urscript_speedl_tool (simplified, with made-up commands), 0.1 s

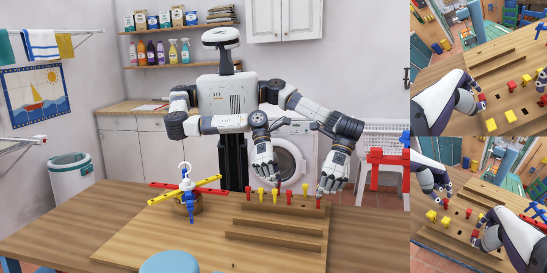R 211 475 1035, 32 94 -13, -37 0 -93, 14, tips 15 26 124, 15 67 126, 7 43 74, -10 40 66, -21 39 59. L 317 474 926, -31 94 13, 37 0 93, 14, tips 15 -26 125, 15 -66 126, 7 -43 74, -10 -40 66, -22 -39 59. Base. Camera 570, -2 28 96, 100 8 0

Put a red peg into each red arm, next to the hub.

right: speedl(in_tool([-0.007, 0.002, 0.021, 0.00, 0.00, 0.00]), a=5)
right: rq_move(233)
right: set_thumb([0.001, 0.017, 0.000])
right: set_index([0.000, -0.027, -0.004])
right: set_middle([0.000, 0.000, 0.000])
right: set_ring([0.000, 0.000, 0.000])
right: set_little([0.000, 0.000, 0.000])
left: speedl(in_tool([-0.009, -0.001, 0.019, 0.00, 0.00, 0.00]), a=5)
left: rq_move(238)
left: set_thumb([0.001, -0.031, -0.005])
left: set_index([0.005, 0.026, 0.001])
left: set_middle([0.000, 0.000, 0.000])
left: set_ring([0.000, 0.000, 0.000])
left: set_little([0.000, 0.000, 0.000])
set_base([0.000, 0.000, 0.00])
